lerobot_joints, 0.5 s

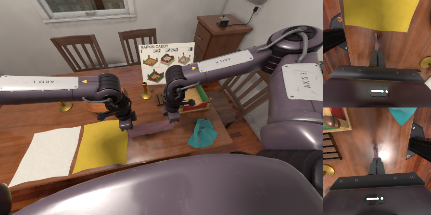R joints 103 35 -114 120 -70 2 83, 381 -118 139, -1 1 -100, -100 1 1, 2. L joints 103 30 -114 117 -70 3 84, 387 94 139, -1 -1 -100, 100 -2 -1, 2. Torso joints 717. Base. Head -12 56. Camera 125 -15 666, 55 -12 -83, -21 -98 0
{"right_j1.pos": 103.2, "right_j2.pos": 35.3, "right_j3.pos": -113.8, "right_j4.pos": 120.0, "right_j5.pos": -70.5, "right_j6.pos": 1.5, "right_j7.pos": 83.2, "right_grip.pos": 2, "left_j1.pos": 103.2, "left_j2.pos": 30.2, "left_j3.pos": -113.7, "left_j4.pos": 117.0, "left_j5.pos": -69.5, "left_j6.pos": 3.1, "left_j7.pos": 83.9, "left_grip.pos": 2, "t1.pos": 716.8, "forward.pos": 0.0, "left.pos": 0.0, "turn_left.pos": 0.0, "pan.pos": -11.9, "tilt.pos": 55.9}

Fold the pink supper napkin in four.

{"right_j1.pos": 100.8, "right_j2.pos": 32.3, "right_j3.pos": -114.6, "right_j4.pos": 109.1, "right_j5.pos": -70.2, "right_j6.pos": 6.4, "right_j7.pos": 76.2, "right_grip.pos": 0, "left_j1.pos": 101.0, "left_j2.pos": 27.2, "left_j3.pos": -114.7, "left_j4.pos": 106.1, "left_j5.pos": -69.4, "left_j6.pos": 7.8, "left_j7.pos": 76.9, "left_grip.pos": 0, "t1.pos": 716.8, "forward.pos": 0.1, "left.pos": -0.2, "turn_left.pos": 0.0, "pan.pos": -11.9, "tilt.pos": 55.9}
